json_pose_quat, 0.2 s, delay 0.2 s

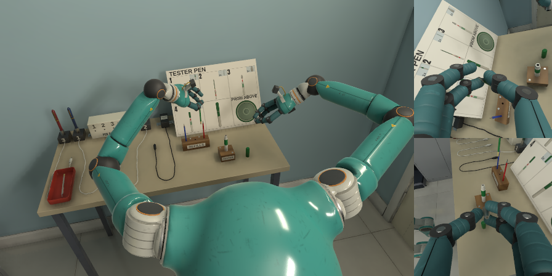R 546 -185 188, 14 80 -58, 99 -17 0, 1, tips 0 -8 146, 12 11 148, -12 8 146. L 635 28 256, 50 -66 -56, -84 -20 -51, 3, tips 0 9 145, 12 -17 147, -12 -5 144. Base. Camera -361 136 863, 78 -10 -62, -17 -98 -6
{"right": {"position": [0.546, -0.185, 0.188], "rotation": [0.294, -0.679, -0.573, -0.352], "gripper": 0.001, "thumb": [0.000, -0.008, 0.146], "index": [0.012, 0.011, 0.148], "middle": [-0.012, 0.008, 0.146]}, "left": {"position": [0.635, 0.028, 0.256], "rotation": [0.061, 0.618, -0.631, 0.465], "gripper": 0.003, "thumb": [0.000, 0.009, 0.145], "index": [0.012, -0.017, 0.147], "middle": [-0.012, -0.005, 0.144]}, "base": [0.000, 0.000, 0.000]}

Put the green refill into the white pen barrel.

{"right": {"position": [0.547, -0.185, 0.188], "gripper": 0.000, "thumb": [0.000, -0.006, 0.145], "index": [0.012, 0.010, 0.147], "middle": [-0.012, 0.006, 0.146]}, "left": {"position": [0.583, -0.032, 0.253], "rotation": [0.105, 0.555, -0.687, 0.457], "gripper": 0.000, "thumb": [0.000, 0.008, 0.145], "middle": [-0.012, -0.001, 0.143]}}
